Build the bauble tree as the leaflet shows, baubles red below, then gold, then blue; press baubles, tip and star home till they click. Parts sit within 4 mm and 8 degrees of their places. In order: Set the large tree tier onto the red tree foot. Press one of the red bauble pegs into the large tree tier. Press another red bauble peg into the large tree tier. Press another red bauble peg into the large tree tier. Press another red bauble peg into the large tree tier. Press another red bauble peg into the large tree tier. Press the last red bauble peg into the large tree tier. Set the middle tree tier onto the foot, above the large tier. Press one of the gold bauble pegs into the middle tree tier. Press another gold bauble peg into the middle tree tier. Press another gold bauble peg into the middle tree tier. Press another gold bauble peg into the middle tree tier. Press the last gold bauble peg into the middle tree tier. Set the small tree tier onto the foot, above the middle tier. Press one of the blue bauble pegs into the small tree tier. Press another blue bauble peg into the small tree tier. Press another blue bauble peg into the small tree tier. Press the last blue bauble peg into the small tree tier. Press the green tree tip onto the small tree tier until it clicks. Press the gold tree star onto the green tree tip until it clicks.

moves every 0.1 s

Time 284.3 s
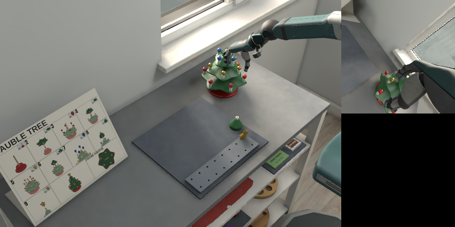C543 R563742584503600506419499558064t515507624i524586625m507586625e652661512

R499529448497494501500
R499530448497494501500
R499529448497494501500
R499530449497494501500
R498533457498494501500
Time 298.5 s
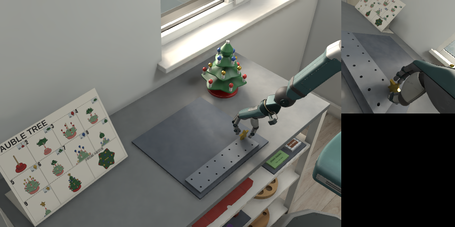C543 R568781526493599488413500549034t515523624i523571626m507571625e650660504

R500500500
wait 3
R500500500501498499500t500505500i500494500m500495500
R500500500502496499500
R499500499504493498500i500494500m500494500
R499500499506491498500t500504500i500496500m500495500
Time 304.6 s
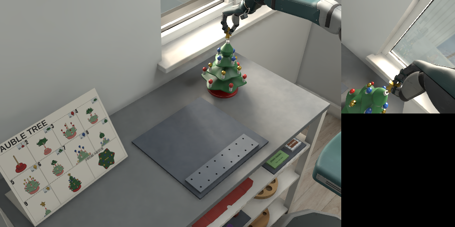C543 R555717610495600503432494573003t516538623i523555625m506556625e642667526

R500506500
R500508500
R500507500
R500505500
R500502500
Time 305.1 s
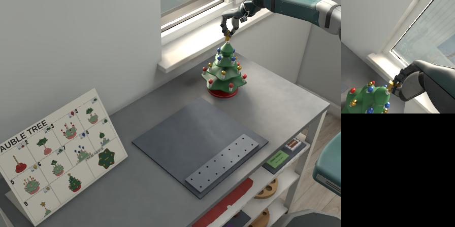C543 R555721610495600503432494573003t516538623i523555625m506556625e642667526

hold
hold
R500501500t500515494i498490496
R500503500
R500505500
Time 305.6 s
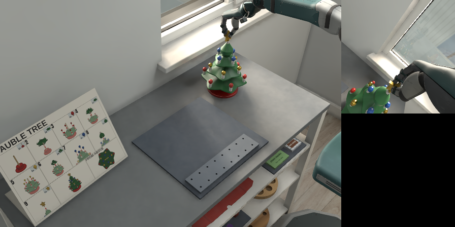C543 R555721610495600503432494573003t515538623i523555625m506556625e642667526

R500506500
R500508500
R500510500
R500511501
hold
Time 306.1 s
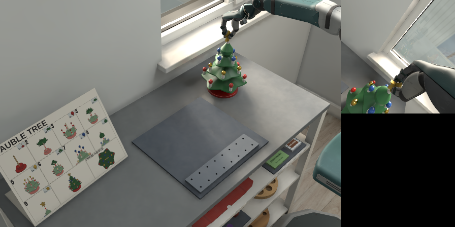C543 R555723610495600504432494573003t514538623i523555625m506556624e642668526

hold
hold
hold
R500502500t503515494
hold
hold
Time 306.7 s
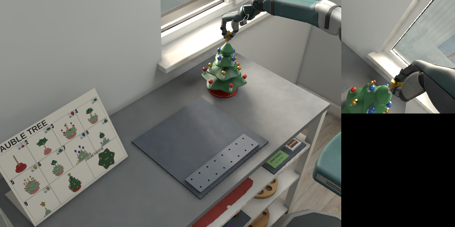C543 R555724610495600503432494573002t514538622i523555625m506556624e642668526

hold
R500503500
R500504500
R500505500
hold
hold
R500503500t504515495
R500502500
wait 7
R500498500
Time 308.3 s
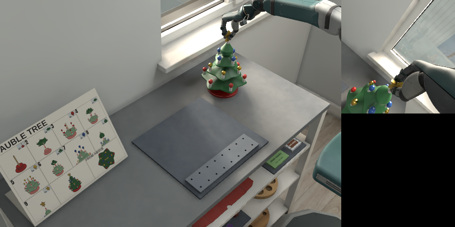C543 R555724610495600503432494573003t514538623i523555625m506556624e642667526

R500493500
R500488500
R500485500
R500484500
R500485500
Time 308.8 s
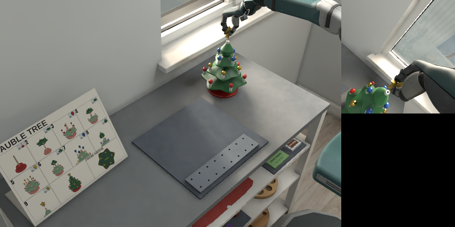C543 R555719610495600503432494573003t514537623i523555625m506556625e642667526

R500487500
R500489500
R500493500
hold
hold
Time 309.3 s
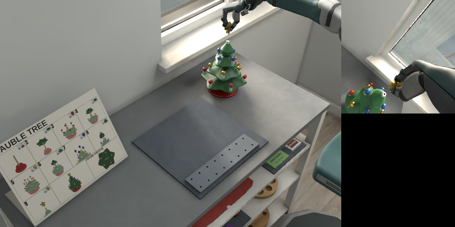C543 R555713610495600503432494573003t515537623i523555625m506556625e642667526

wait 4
R500502501499501500500
R500504501497502499500
R500505501495504499500
R500506501495504499500
R501506501495505499500
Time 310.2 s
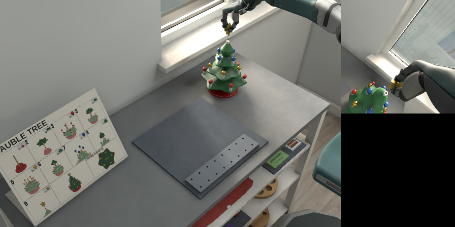C543 R555715610496600498436499576003t515537623i523555625m506556625e640669528

R500505501495505499500
R500505501495504499500t505516494
R500505501496503499500
hold
R500501500
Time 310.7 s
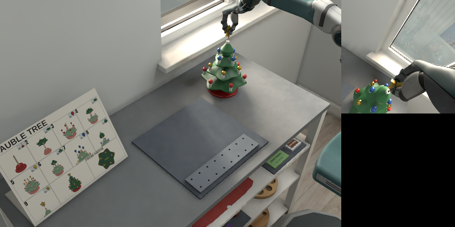C543 R556718611497599490440506580003t515537623i523555625m506555624e638671530

R500504499
R500507499
R500508500
R500507501
R500505500
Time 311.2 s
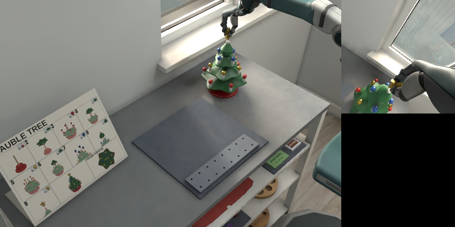C543 R555721611497600491440506580003t515537623i523555625m506555624e638670530

hold
hold
hold
R500501501
R501504500
R501506500
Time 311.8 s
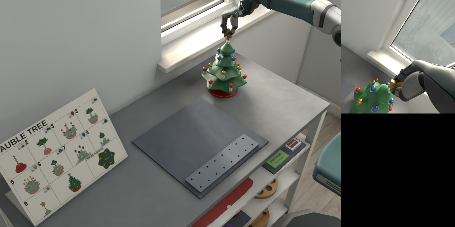C543 R556722610497600491440506580003t515537623i523555625m506555624e638670530

R500506500
R500508500
R500510500
R500509500
Rt500516494
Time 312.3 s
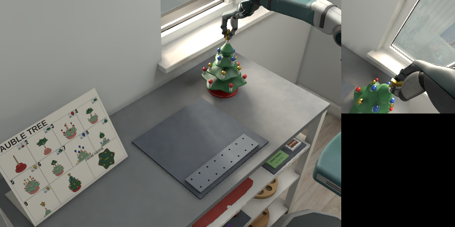C543 R556723610496600491440505580002t518537623i523555625m506555624e639670530

R500508501
hold
hold
hold
R500510501
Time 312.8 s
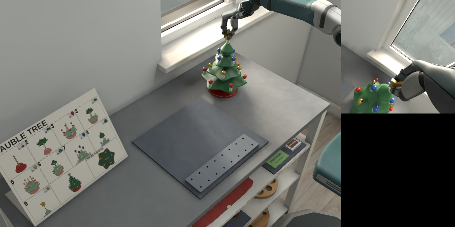C543 R556723610496600491440505580002t517537623i523555625m506555624e639670530

R500511501
hold
Ri499492497
hold
hold
R499507501
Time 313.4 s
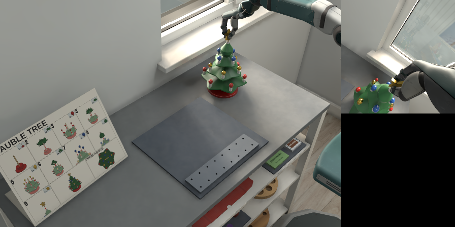C543 R556723610496600491440505580002t517537623i523555625m506555624e639670530

R500503501
R500503501
R500503500
hold
hold
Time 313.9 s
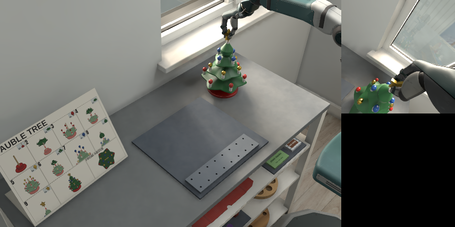C543 R556723610497600491440505580003t517537623i523555625m506555624e638670530

hold
hold
hold
R500497500
R500491500
R500485500
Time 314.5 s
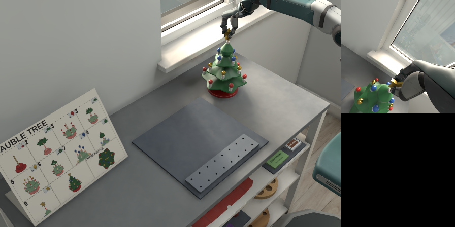C543 R556721610497599490440506580003t517537623i523555625m506555624e638670530

R500483500
R500484500
R500487500
R500492500
R500497500
